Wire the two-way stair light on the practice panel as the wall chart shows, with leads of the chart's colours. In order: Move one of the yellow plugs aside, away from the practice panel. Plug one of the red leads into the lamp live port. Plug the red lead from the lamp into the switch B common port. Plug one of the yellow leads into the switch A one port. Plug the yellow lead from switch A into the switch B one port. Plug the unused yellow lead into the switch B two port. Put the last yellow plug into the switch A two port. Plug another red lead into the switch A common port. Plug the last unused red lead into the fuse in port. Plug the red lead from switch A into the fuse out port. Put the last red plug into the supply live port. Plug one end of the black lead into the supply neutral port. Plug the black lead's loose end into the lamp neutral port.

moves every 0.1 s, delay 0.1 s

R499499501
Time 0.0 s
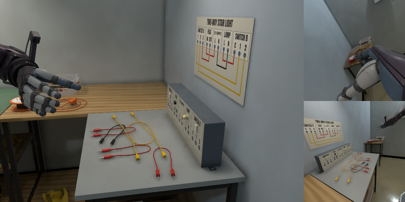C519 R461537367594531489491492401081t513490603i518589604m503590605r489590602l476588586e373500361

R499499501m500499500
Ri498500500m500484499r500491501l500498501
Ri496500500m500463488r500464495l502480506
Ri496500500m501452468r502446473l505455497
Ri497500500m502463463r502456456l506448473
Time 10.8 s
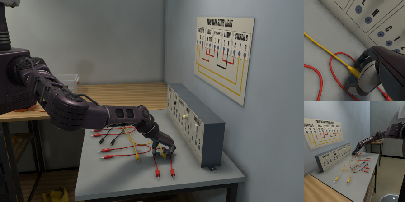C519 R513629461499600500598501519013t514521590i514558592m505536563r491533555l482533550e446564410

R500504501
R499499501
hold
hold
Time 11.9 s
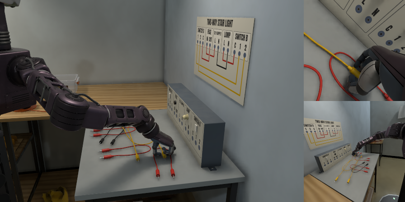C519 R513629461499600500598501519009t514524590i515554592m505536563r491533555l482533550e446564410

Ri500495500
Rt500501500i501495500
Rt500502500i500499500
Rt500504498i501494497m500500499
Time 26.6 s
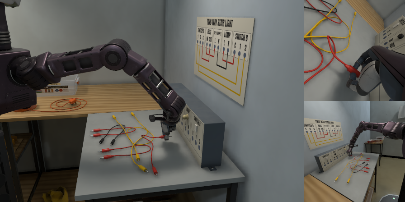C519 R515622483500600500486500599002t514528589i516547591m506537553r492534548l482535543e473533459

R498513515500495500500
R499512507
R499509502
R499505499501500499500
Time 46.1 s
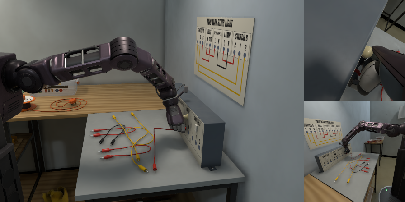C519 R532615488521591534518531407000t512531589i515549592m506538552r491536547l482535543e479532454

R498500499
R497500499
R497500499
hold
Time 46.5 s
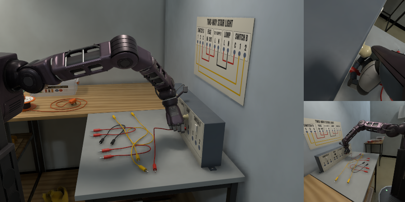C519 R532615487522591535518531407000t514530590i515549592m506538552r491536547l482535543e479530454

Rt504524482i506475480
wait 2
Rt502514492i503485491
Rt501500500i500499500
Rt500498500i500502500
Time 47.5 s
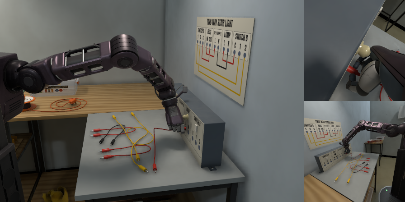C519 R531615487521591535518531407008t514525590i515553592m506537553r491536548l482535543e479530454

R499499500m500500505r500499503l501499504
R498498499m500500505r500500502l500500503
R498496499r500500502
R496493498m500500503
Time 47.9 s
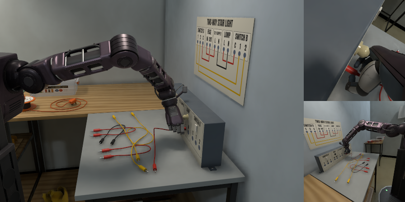C519 R531615487521591535518531407010t514524590i514555592m506537560r491534552l482534548e479529454

R493490496r500500502l500500501
R489488493500502500500r500500502
R484486490499504500500l501500501
R480488486498509500500t500498501i500502500r500500502
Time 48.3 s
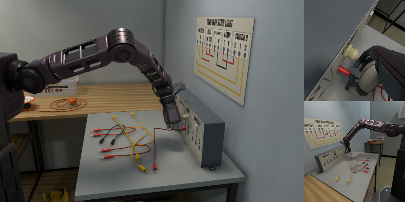C519 R528611484522591534517531406010t514524590i514555592m506537562r491534554l481534549e477525452

R477491483497515500500
R477495480497521501500t500498500l500499500
R478499477496526502500
R479502475495530502500l500499500
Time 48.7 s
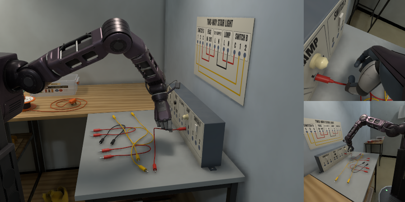C519 R520608476529592525494528404013t514522591i514557592m506537562r491533556l482533549e474518451

R480503475495532502500l501500501
R481504475495533503500
R481504474495533504500
R481504474496532505500
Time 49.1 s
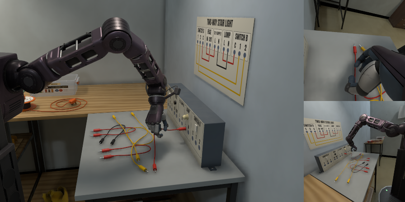C519 R512609465532595504451520415013t514522590i514557592m506537562r491534556l482533550e474517452

R481504475496532505500e501503502
R483505477497532505500e502504505
R487507481497531504500
R489510485498528504500
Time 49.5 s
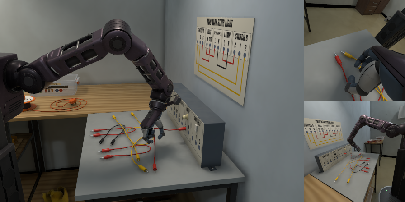C519 R505611454523596486417512445013t514522590i514557592m506537562r491534556l482533550e474518452

R492511489499523504500
R495509494500516503500
R497506498500511502500
R499504500499506501500
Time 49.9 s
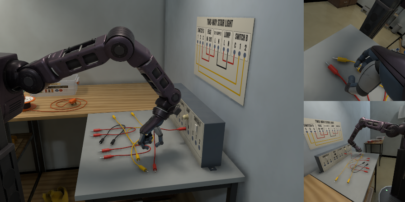C519 R502615450513597479404507472013t514522590i514557592m506537562r491534556l482533550e476523451

hold
hold
hold
R499502498499501500500
R500506495497503500500
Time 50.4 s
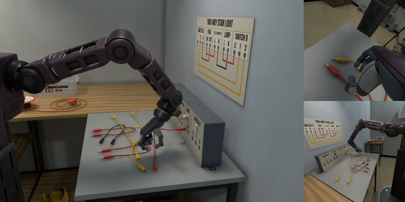C519 R502616450512597478403506476013t514522590i514557592m506537562r491534556l482533550e477525451

R502511491495507501500
R504516487493509502500
R504520486492510502500
R503521486493509502500
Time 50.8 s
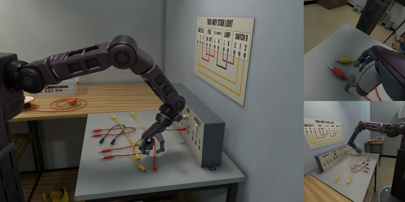C519 R503621446508595471401503484013t514522590i514557592m506537562r491534556l482533550e479531452

R501518490495506501500
R500513494497503501500t501505500i501495500
R500508498
R500504499i500495500
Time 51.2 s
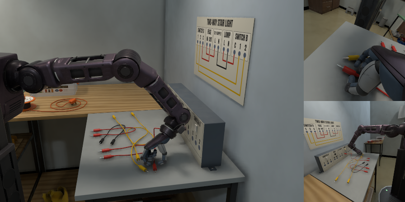C519 R504628441502593463400500493010t514524590i515555592m506537562r491534556l482533550e481542453

R499501500t500502500i500495500
Ri500495500
Rt500501500i501495500
Rt500498500i500499499
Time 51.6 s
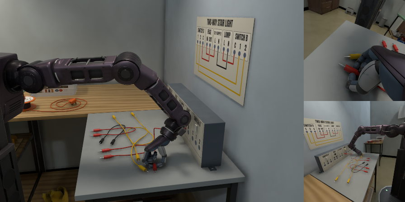C519 R504629441503593463400500493005t515526590i515550592m506537562r491534556l482533550e481543453

Rt500505497i501494496m500500499r500500498l500500499
Rt501512493i502489492m500500497l500500498
R499498501t502517491i503485490r500500497
R499495501i502487491m500500497l501500498
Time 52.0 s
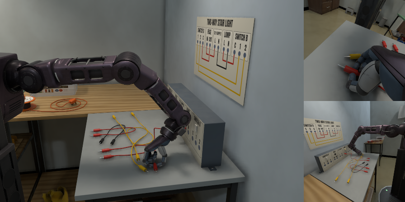C519 R504629441503593463400500493003t514527589i516547591m506537561r491534555l482533549e481543453

R499491500t503516492i501485491m500500497r500500498l501500498
R499488500t503516492r500500498
R499485500m500500497r500500498l500500498
R499483501r500500498l500500498
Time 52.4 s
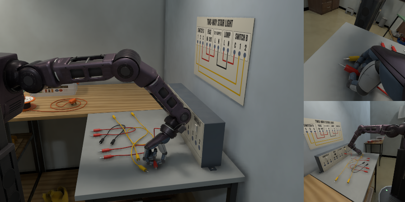C519 R504626441503593463400500493002t514528589i516547591m506537557r492533552l483533547e481540453

R498485501e498489504
R499488501t503516491m500500498r500500498l500500498e498491507
R499493500
hold
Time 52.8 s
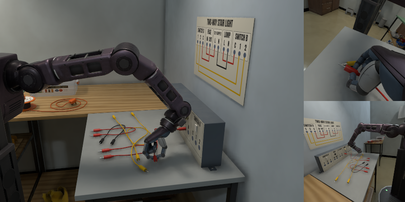C519 R504620441503593463400500493002t515528590i515547591m506537555r492533550l482533545e480534454

Rm500501498r500501498l500501499
hold
hold
hold
hold
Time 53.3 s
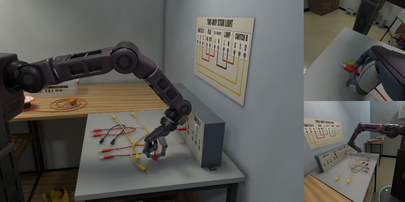C519 R504620441503593463400500493002t515528590i515547591m506538552r492534548l482534543e480534454

R499496501
R499493501
R499490502500497499500e498491505
R500487503500494498500e497487509
R502485505501489497500e495482511
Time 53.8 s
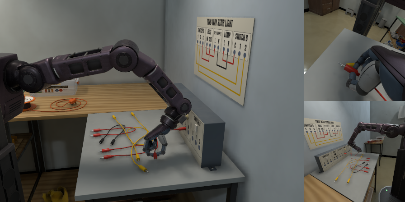C519 R504618441504593463400501492002t515528590i515547591m506538552r492534548l482534543e479532455

R503485508502484496500e494480510
R504487510503479495500
R505490512503475495500
R507492513504471495500
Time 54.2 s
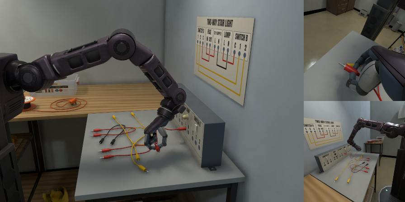C519 R506612444516593468405506471002t515528590i515547591m506538552r492534548l482534543e476523459

R507494514506469494500
R507495513507468495500
R507495513507468496500
R508495513507468496500
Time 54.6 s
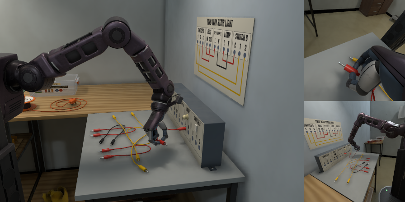C519 R510610450533593486426516434002t515528590i515547591m506538552r492534548l482534543e472514461

R508495514507469497500
R508496513508469498500
R509496512508469499500r500501499l500501499
R510498511507471500500
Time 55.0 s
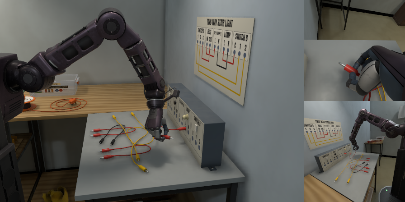C519 R514608457538592512463527411002t515528590i515547591m506538552r492534548l482534543e469508459

R511501510506474500500
R512505509506478500500
R513507507505481501500r499501500
R513510505503485501500
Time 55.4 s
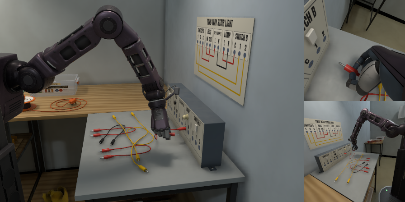C519 R518609462528590534498536407002t515528590i515547591m506538552r492535547l482535542e468508454

R513511504503489501500
R511511503502492500500
R509509502501495500500
R505505501501497500500
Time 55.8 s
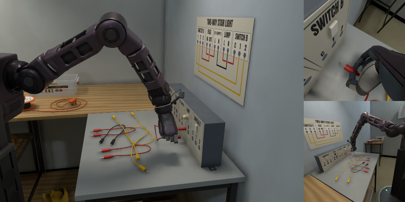C519 R524614464520588542515540410002t515528590i515547591m506538552r491536547l482535542e472514449

R503503501501498500500
hold
hold
hold
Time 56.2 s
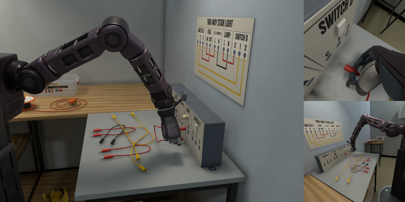C519 R526615464518588544517541410002t515528590i515547591m506538552r491536547l482535542e472516448

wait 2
R501500501
R504500501500499499500
R507500502
R510499502500499499500
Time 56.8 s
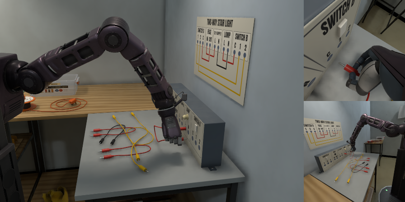C519 R527615464519588544518541410002t515528590i515547591m506538552r491536547l482535542e473516448

R511499503
R510499502
R507500502500500499500
R503500501
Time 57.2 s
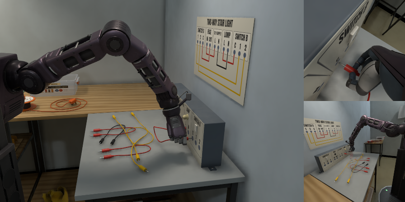C519 R531615465519588544519541411002t515528590i515547591m506538552r491536547l482535542e474519448

hold
R500499500
hold
hold
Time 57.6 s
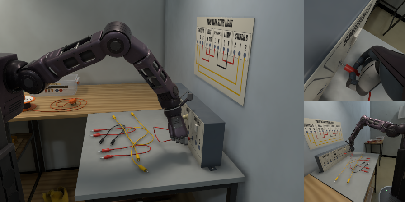C519 R532615465520588544519541411002t515528590i515547591m506538552r491536547l482535542e474520448

R501499501t502519489i504483488
R503499502t503524484i505478482
R505499503t504524483i506478481
R507498504t504525482i506476480
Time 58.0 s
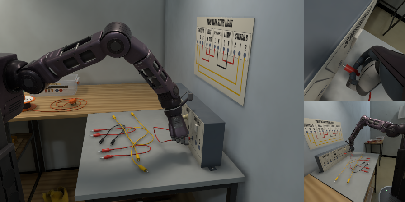C519 R533615465519588544519541411002t514529590i515547591m506538552r491536547l482535542e475520448

R508498504
R508499504
R508498505
R509498506
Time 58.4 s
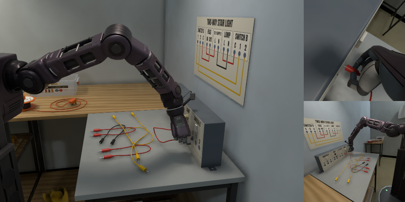C519 R535615465519588544519540410001t513530589i515548592m506538552r491536547l482535542e475522448

R509499506
hold
R506499505
hold
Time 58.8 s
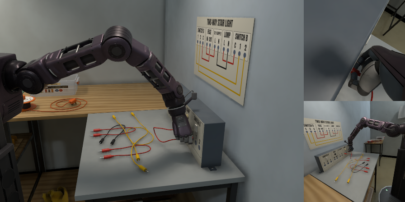C519 R536615466519588544518540410001t512530589i515548592m506538552r491536547l482535542e476523448

hold
hold
R501499503
R499499501
R498500500
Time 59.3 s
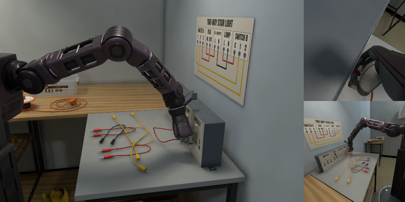C519 R536615466520588544518541411001t513530589i515548592m506538552r491536547l482535542e476522448

R497500500
R497500500
hold
hold
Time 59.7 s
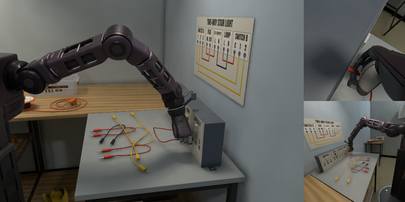C519 R536615466520588544519541411001t514530590i515548592m506538552r491536547l482535542e475522448

Rt502514492i503485491
Rt499500500i500499500
Rt500498500i500502500
Rt500496500i499504500
Rt500494500i499507499m500499502r500500501l500500501
Ri499507499m500499505r501497503l501498504
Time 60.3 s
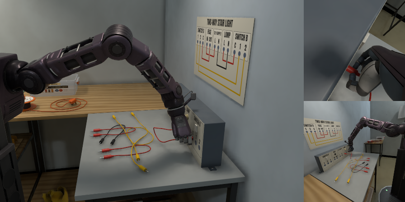C519 R535615466519588544519541411008t514525590i515552592m506538553r491536547l481535542e475522448

Rt500498500i499504499r500499505l500499503
Rt500501500i500501500m500500505r500499503l501498505
R499498500i500499500m499500505r500500502l500500503
R498496499r500500502
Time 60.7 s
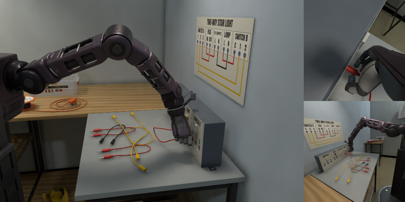C519 R535615466520588544519541411011t514523590i514556591m506537558r491534551l482533547e475522448

R495493497m500500503l500500501
R492490495r500500502l500500501
R487486491499501500500m500500501r500500502
R481484486498504499500l500500501
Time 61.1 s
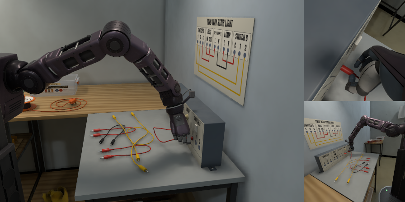C519 R533611463520588544519540410010t514524590i514555591m505537562r492534554l482533549e473517447

R475484482496510499500t500498500i500502500r500500502
R470486478493516498500
R467489475491521498500
R467491472489525498500
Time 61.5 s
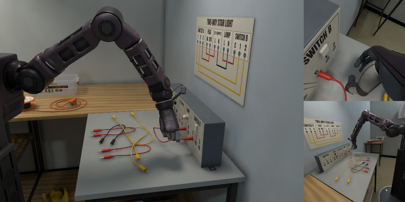C519 R523606455529590534505534406012t514522590i514557591m505537562r492534555l482533549e468508449

R470492473488526499500
R475493476489523500500
R481495482492517501500
R487497488495512501500
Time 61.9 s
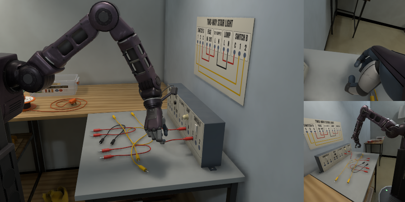C519 R513603443537592509473520406013t514522590i514557591m505537562r492534556l482533549e465503459

R493498494497507501500
R497499498
hold
hold
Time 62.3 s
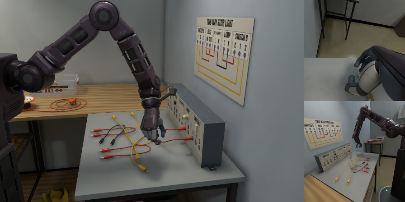C519 R510602441537593502465516408013t514522590i514557591m505537562r492534556l482533549e465503460

B504502498
B515507494
B529513488
B541518483
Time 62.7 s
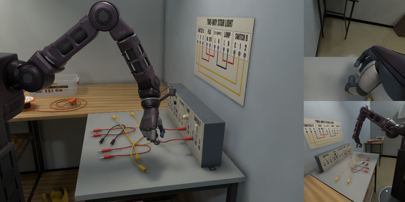C519 R509603442537593502464517408013t514522590i514557591m505537562r492534556l482533549e464503462

B547520481
B547520481
B539517484
B527512489
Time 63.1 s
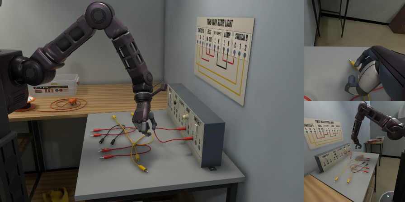C519 R502602456537593499459516410013t514522590i514557591m505537562r492534556l482533549e458503476

B511505495
hold
hold
R496501497499502500500 B501500500
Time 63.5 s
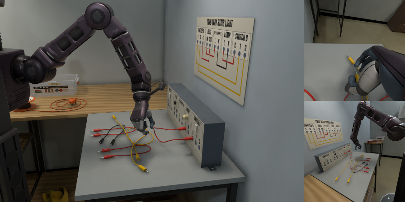C519 R500603458537593499457516411013t514522590i514557591m505537562r492534556l482533549e456503481

R491503497497505500500
R486508491496510501500
R482514484495515502500
R479519478493518503500
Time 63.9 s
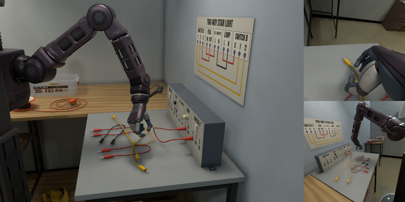C519 R497605455536593492449512415013t514522590i514557591m505537562r492534556l482533549e457504482

R478522478493519503500
R482520484494516503500
R486517489495512503500
R492512494497507502500
